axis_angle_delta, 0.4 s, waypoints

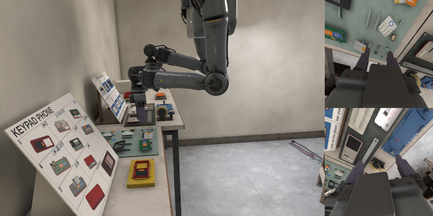R 284 -242 976, 0 0 -100, -71 -71 0, 94. L 343 91 881, 0 1 -100, 19 -98 -1, 51. Base. Camera 264 1272 1213, -2 -97 -24, -100 3 -5

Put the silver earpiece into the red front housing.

right position: 0.0 0.0 0.0
left position: -2.2 -4.5 -4.1; rotation: -0.11 0.01 0.99 7.4; gripper: 1.6
base: 0.0 0.0 0.0
